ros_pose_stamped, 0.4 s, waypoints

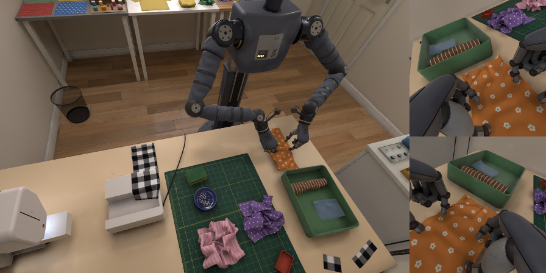R 426 10 780, -4 35 -93, 99 13 0, 25, tips 15 19 124, 15 74 125, 6 43 74, -10 40 66, -21 39 60. L 435 115 782, -5 -35 -94, -99 16 0, 25, tips 15 -19 125, 15 -74 125, 6 -44 74, -10 -40 66, -22 -39 60. Base. Camera 874 -573 1677, -54 23 -81, 28 96 8
right_pose: {position: {x: 0.4265, y: 0.0105, z: 0.7802}, orientation: {x: -0.649, y: -0.739, z: -0.120, w: 0.135}}
right_gripper: {position: 0.0249}
right_thumb: {thumb_x: 0.0154, thumb_y: 0.0188, thumb_z: 0.1245}
right_index: {index_x: 0.0149, index_y: 0.0740, index_z: 0.1252}
right_middle: {middle_x: 0.0063, middle_y: 0.0435, middle_z: 0.0744}
right_ring: {ring_x: -0.0098, ring_y: 0.0400, ring_z: 0.0663}
right_little: {little_x: -0.0209, little_y: 0.0390, little_z: 0.0596}
left_pose: {position: {x: 0.4347, y: 0.1152, z: 0.7816}, orientation: {x: 0.639, y: -0.748, z: 0.118, w: 0.136}}
left_gripper: {position: 0.0250}
left_thumb: {thumb_x: 0.0152, thumb_y: -0.0187, thumb_z: 0.1245}
left_index: {index_x: 0.0154, index_y: -0.0738, index_z: 0.1252}
left_middle: {middle_x: 0.0063, middle_y: -0.0436, middle_z: 0.0742}
left_ring: {ring_x: -0.0102, ring_y: -0.0403, ring_z: 0.0663}
left_little: {little_x: -0.0217, little_y: -0.0387, little_z: 0.0596}
base: {forward: 0.0000, left: 0.0000, turn_left: 0.000}

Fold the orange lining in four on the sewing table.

right_pose: {position: {x: 0.4264, y: 0.0104, z: 0.7652}, orientation: {x: -0.650, y: -0.738, z: -0.120, w: 0.135}}
right_thumb: {thumb_x: 0.0153, thumb_y: 0.0192, thumb_z: 0.1245}
right_index: {index_x: 0.0144, index_y: 0.0745, index_z: 0.1256}
right_middle: {middle_x: 0.0062, middle_y: 0.0443, middle_z: 0.0745}
right_ring: {ring_x: -0.0107, ring_y: 0.0400, ring_z: 0.0664}
right_little: {little_x: -0.0214, little_y: 0.0391, little_z: 0.0598}
left_pose: {position: {x: 0.4342, y: 0.1143, z: 0.7665}, orientation: {x: 0.639, y: -0.748, z: 0.118, w: 0.135}}
left_gripper: {position: 0.0247}
left_thumb: {thumb_x: 0.0151, thumb_y: -0.0187, thumb_z: 0.1245}
left_index: {index_x: 0.0154, index_y: -0.0740, index_z: 0.1252}
left_middle: {middle_x: 0.0063, middle_y: -0.0436, middle_z: 0.0746}
left_ring: {ring_x: -0.0104, ring_y: -0.0398, ring_z: 0.0661}
left_little: {little_x: -0.0211, little_y: -0.0390, little_z: 0.0597}
base: {forward: -0.0001, left: 0.0000, turn_left: 0.001}
